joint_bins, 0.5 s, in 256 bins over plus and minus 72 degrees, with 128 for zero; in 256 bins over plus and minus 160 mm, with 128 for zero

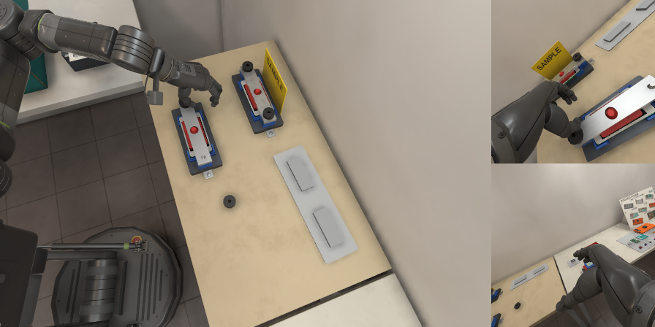R joints 118 79 -54 137 -91 77 -71, 387 -201 1163, 39 70 -60, 89 -44 7, 96, tips 15 -12 123, 21 106 124, 4 106 125, -13 107 122, -28 104 102. L joints 80 93 -62 117 73 -68 40, 445 457 915, 0 0 -100, -98 -22 0, 37, tips 12 -28 122, 24 -80 125, 7 -80 125, -10 -40 66, -21 -39 60. Torso joints 187. Camera 524 40 1525, 5 37 -93, 100 -5 3

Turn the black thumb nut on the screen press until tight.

128 127 128 128 128 128 128 255 128 128 128 128 128 128 128 128 128 128 128 128 128 128 128 126 134 127 122 134 134 118 141 130 136 129 128 128 128 128 128 128 128 128 128 128 128 128 128
